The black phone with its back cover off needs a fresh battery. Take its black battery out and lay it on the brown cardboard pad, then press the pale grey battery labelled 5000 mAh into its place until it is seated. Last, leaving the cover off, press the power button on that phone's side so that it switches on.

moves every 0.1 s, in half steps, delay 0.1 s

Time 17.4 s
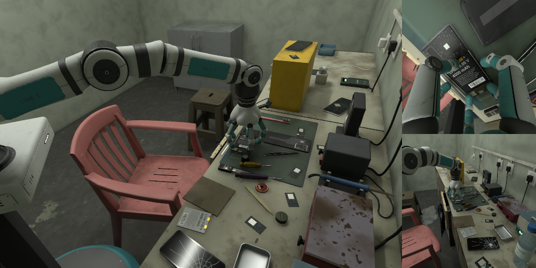C535 R532634426500600499457499410079t500456648i546485647m528540646r471540646l454485647e440547391

R495522492508500497500
R493522492512500495500
R495520492512500495500
R495520492512500495500t500506499
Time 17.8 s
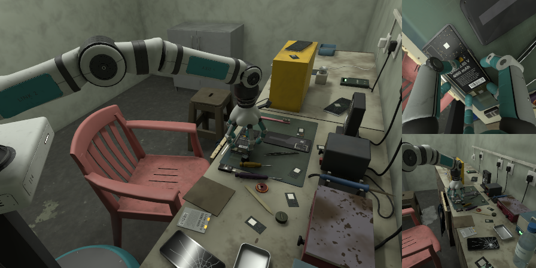C535 R532634426502600502457503410077t500457648i546485647m528539646r471539646l454485647e440543390

R496520494512500495500t500508499
R496520494510500497500t500508500
Rt500509500
hold
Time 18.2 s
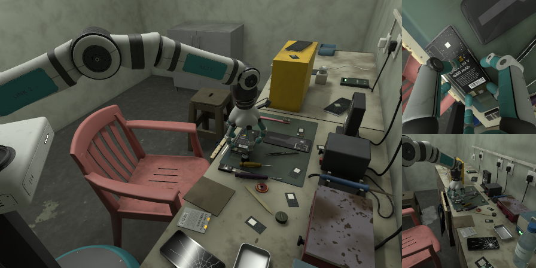C535 R531634426504600507457508410077t500457649i546485647m528539646r471539646l454485647e439538388

Rt500510499
hold
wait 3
R496516494
R496510496
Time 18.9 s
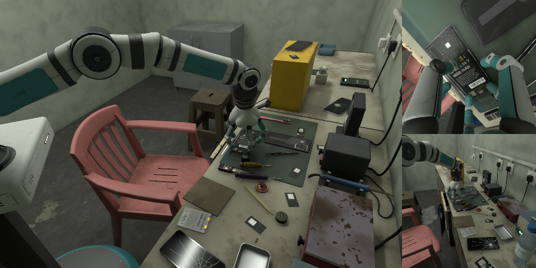C535 R531634426504600507457508410077t500458651i546485647m528539646r471539646l454485647e439538388

hold
R496510494
hold
hold
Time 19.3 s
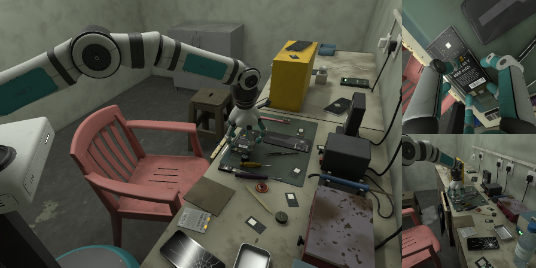C535 R531633426504600508457509410077t500458651i546485647m528539646r471540646l454485647e438538388

Ri495502500m496494501r504494501l505502500
hold
Rm497495500r503495500
Rm500500501r500500501
